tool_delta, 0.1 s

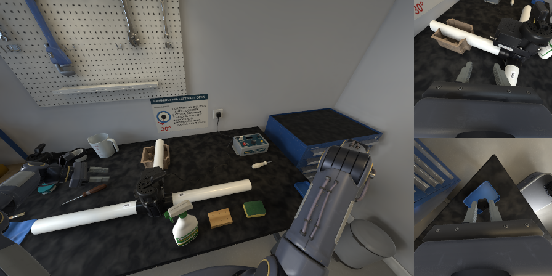R 595 614 439, 0 100 0, -43 0 -90, 26. L -484 555 443, 70 57 44, 53 0 -85, 50. Base. Camera 745, 0 61 80, 100 0 0

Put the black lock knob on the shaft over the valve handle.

R498500436500500500474 L500500500
